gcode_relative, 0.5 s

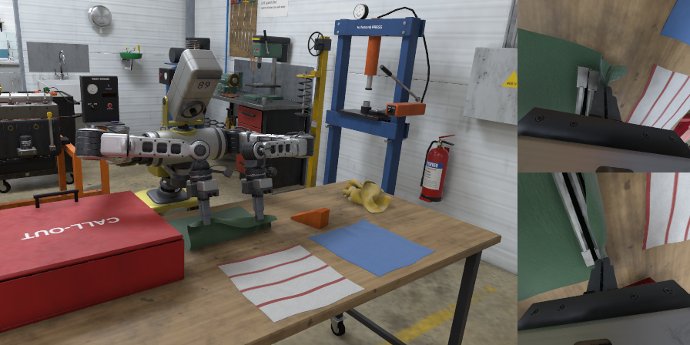R 445 -119 76, 25 0 -97, 97 0 25, 2. L 452 70 58, 25 0 -97, 97 0 25, 2. Base. Camera 1460 -672 573, -78 56 -28, 57 82 5

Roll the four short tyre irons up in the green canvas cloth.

T1 G91 G1 X-36.1 Y-0.7 Z-13.9 A-0.2 B-13.6 C0.0 S3.0
T2 G91 G1 X-22.3 Y0.2 Z-6.1 A-0.1 B-12.8 C-0.2 S0.0
